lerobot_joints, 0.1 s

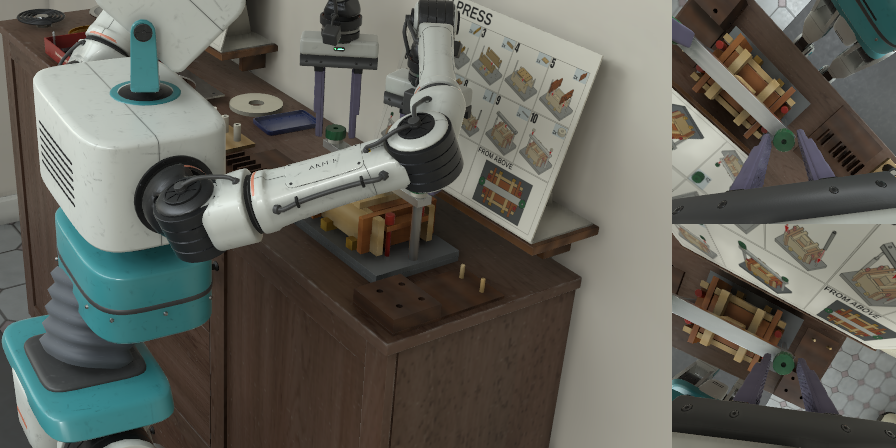R joints 114 31 -88 87 -70 104 -145, 465 -142 163, 0 0 -100, 42 -91 0, 45. L joints 142 17 -126 90 -40 80 110, 442 93 162, 0 0 -100, -86 51 0, 45. Torso joints 355. Base. Camera -438 -1458 913, 44 77 -46, 88 -48 5
{"right_j1.pos": 113.6, "right_j2.pos": 30.6, "right_j3.pos": -88.2, "right_j4.pos": 87.4, "right_j5.pos": -69.7, "right_j6.pos": 104.2, "right_j7.pos": -144.9, "right_grip.pos": 35, "left_j1.pos": 141.8, "left_j2.pos": 17.3, "left_j3.pos": -126.4, "left_j4.pos": 89.8, "left_j5.pos": -40.3, "left_j6.pos": 79.8, "left_j7.pos": 110.4, "left_grip.pos": 35, "t1.pos": 354.9, "forward.pos": 0.0, "left.pos": 0.0, "turn_left.pos": 0.0}

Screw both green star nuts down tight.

{"right_j1.pos": 112.9, "right_j2.pos": 30.6, "right_j3.pos": -87.4, "right_j4.pos": 87.4, "right_j5.pos": -70.2, "right_j6.pos": 104.6, "right_j7.pos": -151.2, "right_grip.pos": 4, "left_j1.pos": 142.1, "left_j2.pos": 17.2, "left_j3.pos": -126.8, "left_j4.pos": 89.7, "left_j5.pos": -40.0, "left_j6.pos": 79.7, "left_j7.pos": 116.6, "left_grip.pos": 4, "t1.pos": 354.5, "forward.pos": -0.1, "left.pos": 0.0, "turn_left.pos": 0.0}
